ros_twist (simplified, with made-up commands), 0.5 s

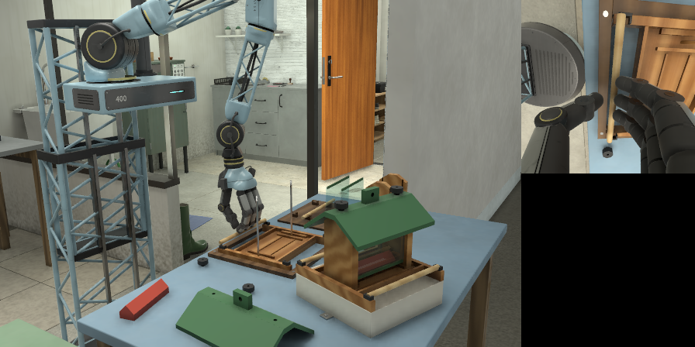R 409 168 56, 8 1 -100, 99 12 8, 16, tips 0 -20 174, 30 19 178, 0 19 178, -30 19 178. Base. Camera 1483 -933 609, -65 72 -25, 75 66 -3

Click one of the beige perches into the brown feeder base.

twist: {linear: {x: 0.000, y: 0.001, z: -0.030}, angular: {x: 0.00, y: 0.00, z: 0.00}}
gripper: {position: 0.018}
thumb: {thumb_x: 0.000, thumb_y: -0.002, thumb_z: 0.002}
index: {index_x: 0.000, index_y: 0.000, index_z: 0.000}
middle: {middle_x: 0.000, middle_y: 0.000, middle_z: 0.000}
ring: {ring_x: 0.000, ring_y: 0.000, ring_z: 0.000}
cmd_vel: {linear: {x: 0.000, y: 0.000}, angular: {z: 0.000}}
